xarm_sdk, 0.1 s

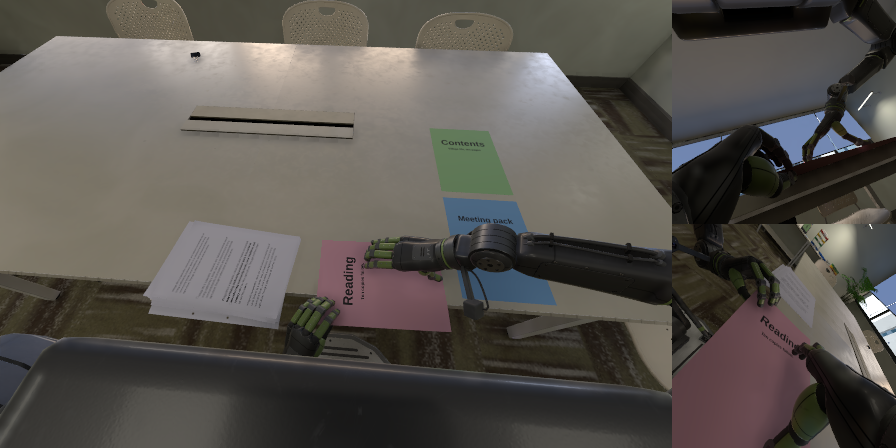R 323 -133 762, 15 0 -99, 13 99 2, 96, tips 18 -36 106, 22 129 108, 3 130 108, -13 131 104, -30 124 84. L 217 20 756, 83 -53 -17, -21 -1 -98, 7, tips 19 -38 125, 21 -52 121, 4 -68 125, -12 -68 122, -28 -71 109. Base. Head 5 58. Camera 89 4 1324, 53 4 -84, 8 -100 0
right.set_servo_cartesian([323.3, -132.7, 762.3, 178.6, 8.3, 172.6])
right.set_gripper_position(850)
right.move_thumb(17.8, -35.9, 106.0)
right.move_index(21.6, 128.8, 108.3)
right.move_middle(3.4, 130.5, 108.1)
right.move_ring(-12.7, 130.8, 104.2)
right.move_little(-30.4, 124.3, 84.3)
left.set_servo_cartesian([217.0, 19.5, 756.0, -99.8, -6.7, -121.4])
left.set_gripper_position(62)
left.move_thumb(18.5, -38.0, 125.0)
left.move_index(20.8, -52.1, 121.2)
left.move_middle(4.0, -68.0, 125.3)
left.move_ring(-12.5, -68.5, 122.0)
left.move_little(-27.6, -71.0, 109.5)
base.move(0.0, 0.0, 0.0)
head.move(4.6, 57.6)

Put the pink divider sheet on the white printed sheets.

right.set_servo_cartesian([326.8, -135.4, 768.8, 178.6, 8.3, 164.6])
right.move_thumb(15.5, -36.9, 106.0)
right.move_index(21.2, 129.3, 106.6)
right.move_middle(4.1, 130.0, 108.1)
right.move_little(-30.5, 125.2, 83.0)
left.set_servo_cartesian([216.4, 18.9, 760.6, -99.7, -6.7, -121.4])
left.set_gripper_position(0)
left.move_thumb(19.4, -41.2, 123.5)
left.move_index(21.2, -49.4, 120.2)
left.move_middle(4.0, -68.2, 125.3)
left.move_ring(-12.5, -68.4, 122.0)
left.move_little(-27.5, -71.4, 109.4)
base.move(0.1, 0.1, 0.0)
head.move(4.5, 57.5)
